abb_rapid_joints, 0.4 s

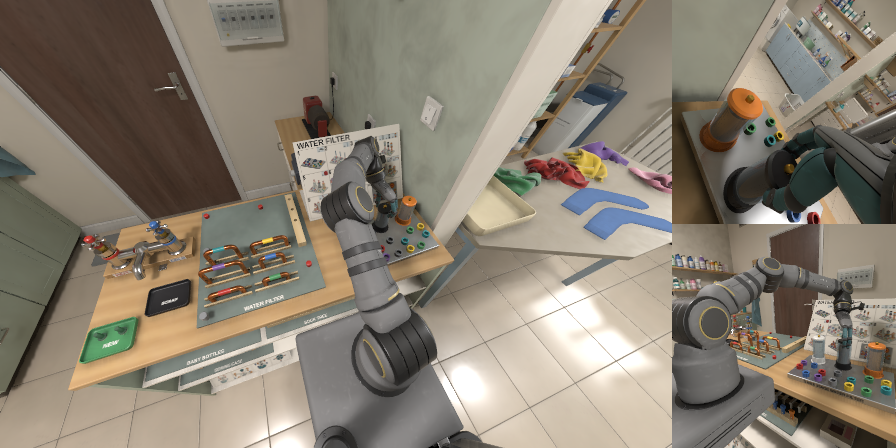R joints -9 60 -51 63 14 96 125, 464 -200 969, 0 0 -100, -93 -36 0, 43, tips 9 14 104, 18 68 105, 4 69 105. Torso joints 579. Base. Head -19 51. Camera 12 134 1546, 60 -20 -78, -32 -95 0
MoveAbsJ [-9.1,59.9,-51.0,62.8,13.7,96.2,124.9], vmax, fine, tool0;
g_MoveTo 42.6;
Set_thumb [8.9,13.6,104.4];
Set_index [18.3,68.2,105.5];
Set_middle [3.9,69.2,105.1];
Set_torso [579.0];
Set_base [0.0,0.0,0.0];
Set_head [-18.9,51.0];

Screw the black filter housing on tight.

MoveAbsJ [-8.4,60.5,-50.9,61.7,14.5,97.5,126.5], vmax, fine, tool0;
g_MoveTo 27.4;
Set_thumb [20.8,35.6,99.4];
Set_index [16.5,55.4,103.6];
Set_middle [2.9,61.3,103.1];
